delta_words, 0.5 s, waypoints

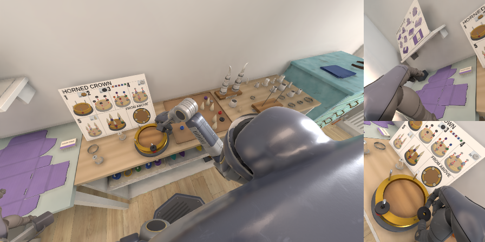R -93 522 351, -7 99 -8, -73 0 68, 16, tips 17 25 107, 17 68 108, 6 45 63, -10 43 56, -22 42 51. L -484 432 22, -46 83 33, 67 56 -49, 96, tips 15 12 123, 21 -106 124, 4 -106 125, -13 -107 122, -28 -104 102. Base. Head -37 52. Camera 634, 0 78 62, 100 0 0

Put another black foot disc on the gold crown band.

R down 10 tipaway 0 close 15t500505498i501493498m500500500r500499500l500500500 L right 0 B500500500
